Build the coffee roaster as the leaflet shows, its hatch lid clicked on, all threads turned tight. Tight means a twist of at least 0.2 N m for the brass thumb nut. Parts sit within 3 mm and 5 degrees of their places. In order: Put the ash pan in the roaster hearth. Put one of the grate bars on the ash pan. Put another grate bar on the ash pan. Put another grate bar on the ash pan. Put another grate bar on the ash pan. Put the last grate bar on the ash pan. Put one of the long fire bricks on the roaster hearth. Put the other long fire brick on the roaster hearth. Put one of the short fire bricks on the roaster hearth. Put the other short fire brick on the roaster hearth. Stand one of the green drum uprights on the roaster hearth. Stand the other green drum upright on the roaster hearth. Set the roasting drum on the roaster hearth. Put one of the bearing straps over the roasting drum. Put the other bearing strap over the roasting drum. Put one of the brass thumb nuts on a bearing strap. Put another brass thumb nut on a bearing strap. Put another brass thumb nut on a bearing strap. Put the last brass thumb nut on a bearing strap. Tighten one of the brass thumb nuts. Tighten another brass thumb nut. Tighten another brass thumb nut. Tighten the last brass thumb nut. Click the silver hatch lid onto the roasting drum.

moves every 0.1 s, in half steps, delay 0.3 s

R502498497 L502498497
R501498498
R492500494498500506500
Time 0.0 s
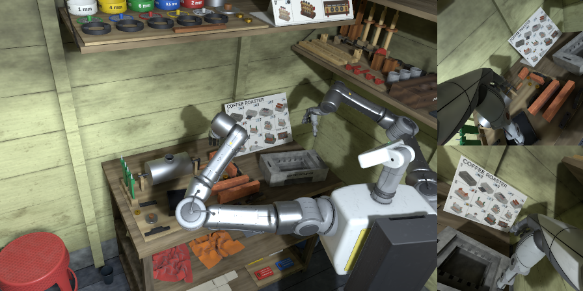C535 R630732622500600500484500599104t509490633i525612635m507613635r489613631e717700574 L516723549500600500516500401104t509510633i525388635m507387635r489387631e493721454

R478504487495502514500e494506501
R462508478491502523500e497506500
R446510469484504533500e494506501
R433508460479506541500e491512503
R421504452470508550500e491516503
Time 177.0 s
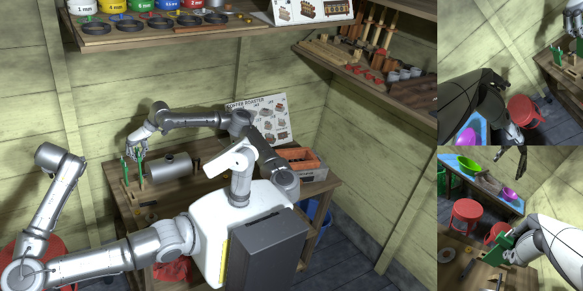C535 R432738551500600500405500467003t517539634i525558636m507558635r489555632e539702574 L375723486500600500549500413104t509510633i525388635m507387635r489387631e387721390

R604482533498542499500t502520492e598476513
R605488534498544499500t502520492e600482507
R608494534500544497500t502520493
R605496534501542498500t502520493
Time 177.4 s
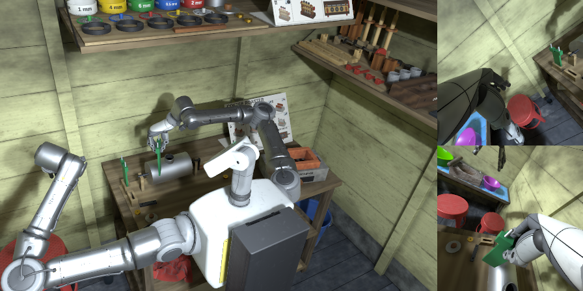C535 R456731559499600500400499502003t517539634i525558636m506558635r489555632e567694581 L375723486500600500549500413104t509510633i525388635m507387635r489387631e387721389

R605496534501542498500t502520493
R605496534498544499500t502520493
R606496533498544499500t502520493
R605498534500544497500t502520493e589486474
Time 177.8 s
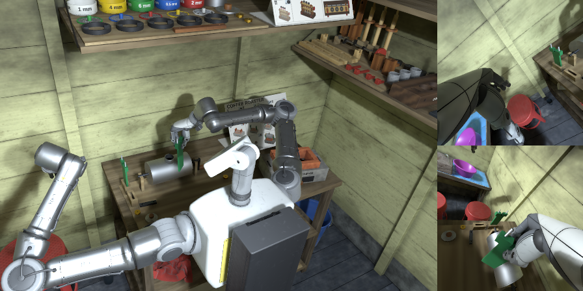C535 R479730567499600501406499534003t517539634i525558636m506558635r489555632e590692580 L375723486500600500549500413104t509510633i525388635m507387635r489387631e387721389

R605496534500544497500t502520493e585484469
R607496536500544497500t502520493e583488465
R607496536501544498500t502520493e584490461
R607496536501542498500t502520492e580490456
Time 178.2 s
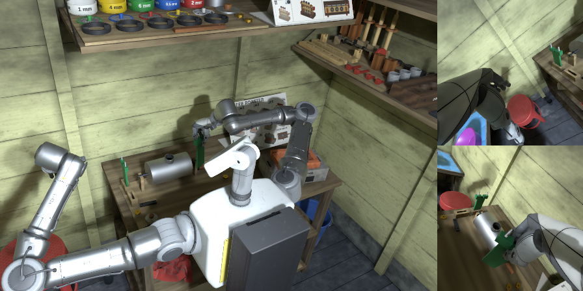C535 R501730574499600500422499563003t517539634i525558636m506558635r489555632e610690574 L375723486500600500549500413104t509510633i525388635m507387635r489387631e387721389

R605496534500542497500t502520492e574490454
R605496534498544499500t502520492
R605496534500544500500t502520493e563518459
R605496534501544498500t502520493e556534466
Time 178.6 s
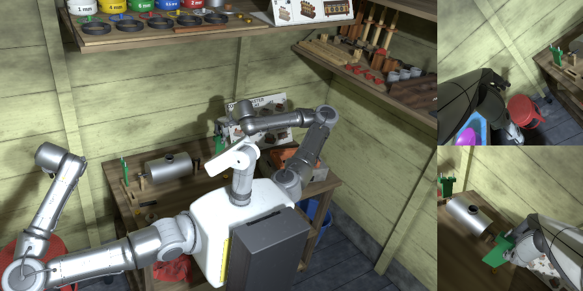C535 R521730581499600501443499582003t517539634i525558636m506558635r489555632e624688566 L375723486500600500549500413104t509510633i525388635m507387635r489387631e387721389

R607498536500544497500t502520493e553518459
R607498536500544497500t502520493e551492448
R606496533500544497500t502520492
R606496533501544498500t502520492
